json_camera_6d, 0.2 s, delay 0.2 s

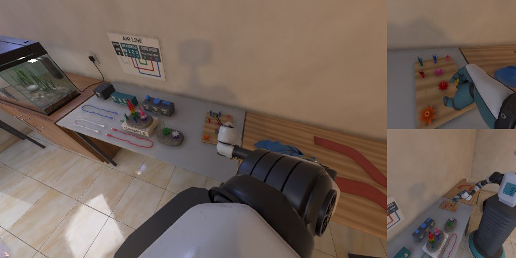R 163 7 798, -31 24 92, 78 -48 39, 26, tips 15 18 124, 15 75 125, 6 44 74, -10 40 66, -21 39 59. Base. Head -40 51. Camera 705, 0 -63 -78
{"arm": {"position": [0.163, 0.007, 0.798], "rotation": [-0.541, -0.840, 0.041, 0.782, -0.485, 0.392], "gripper": 0.026, "thumb": [0.015, 0.018, 0.124], "index": [0.015, 0.075, 0.125], "middle": [0.006, 0.044, 0.074], "ring": [-0.010, 0.040, 0.066], "little": [-0.021, 0.039, 0.059]}, "base": [0.000, 0.000, 0.000], "head": [-0.691, 0.884]}

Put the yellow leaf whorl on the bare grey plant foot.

{"arm": {"position": [0.235, 0.009, 0.810], "rotation": [-0.324, -0.939, 0.117, 0.926, -0.290, 0.240], "gripper": 0.027, "thumb": [0.015, 0.018, 0.124], "index": [0.015, 0.075, 0.125], "middle": [0.006, 0.044, 0.074], "ring": [-0.010, 0.040, 0.066], "little": [-0.021, 0.039, 0.059]}, "base": [0.000, 0.000, 0.000], "head": [-0.691, 0.883]}
